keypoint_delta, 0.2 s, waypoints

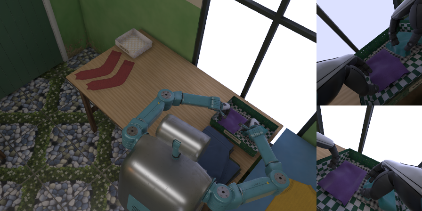R 564 1459 882, -27 92 29, 67 -4 74, 30, tips 15 25 125, 21 69 126, 4 69 125. L 447 1471 963, 8 99 -12, -71 -3 -70, 40, tips 15 -19 124, 21 -74 125, 4 -75 125. Base. Camera 1538, 2 82 58, 100 -3 0

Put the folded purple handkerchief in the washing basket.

R501483498515508485521506492t500500500i500500500m500500500 L492482502511503510504497504t500499500i500501500m500500500
